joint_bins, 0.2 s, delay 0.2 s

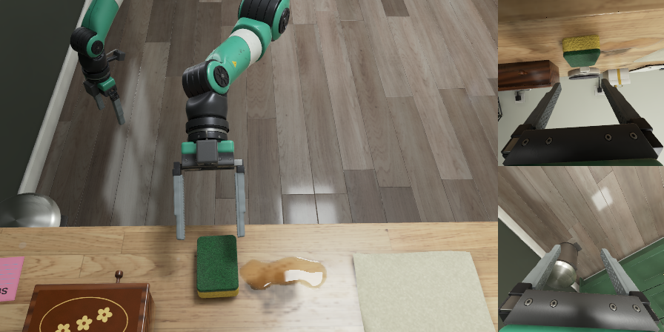R joints -7 34 20 0 -54 7, 366 -156 668, 0 0 -100, 0 100 0, 80. L joints 15 36 67 -36 -47 39, 584 466 996, 65 62 -43, -69 73 0, 80. Torso joints 312. Camera 814 732 1612, -47 -39 -79, -64 76 1

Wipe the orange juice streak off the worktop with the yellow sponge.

128 126 131 128 126 128 255 131 142 93 129 140 133 255 128
